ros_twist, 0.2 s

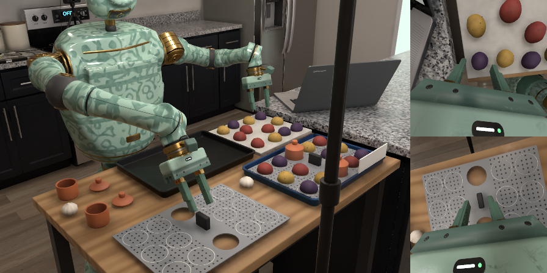R 739 -173 74, 53 0 -85, 2 -100 1, 40. L 342 485 64, 30 -8 -95, -30 -95 -1, 55. Base. Camera 1386 -701 596, -70 60 -39, 66 75 -3

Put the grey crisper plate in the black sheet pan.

right_twist: {linear: {x: 0.045, y: -0.021, z: -0.042}, angular: {x: 0.04, y: -0.06, z: 0.02}}
right_gripper: {position: 0.040}
left_twist: {linear: {x: -0.002, y: -0.003, z: 0.002}, angular: {x: -0.01, y: 0.02, z: 0.00}}
left_gripper: {position: 0.055}
cmd_vel: {linear: {x: 0.000, y: 0.000}, angular: {z: 0.00}}
